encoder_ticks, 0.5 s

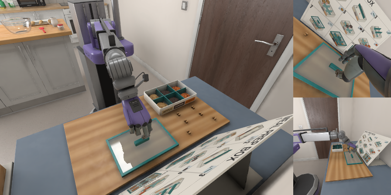R joints 19 94 250 9 -58 -15, 851 -230 81, -1 0 -100, 99 -11 -1, 28, tips 16 25 122, 24 69 123, 6 69 123, -9 31 78, -19 32 70. Torso joints 612. Base. Camera 1134 -424 511, -62 47 -63, 60 80 0
2261,3117,250,2151,1384,1879,28,16,25,122,24,69,123,6,69,123,-9,31,78,-19,32,70,612,0,0,2048

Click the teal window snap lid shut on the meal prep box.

2265,3105,252,2153,1398,1873,28,15,26,121,24,68,123,6,69,123,-10,31,78,-18,32,71,612,0,0,2048
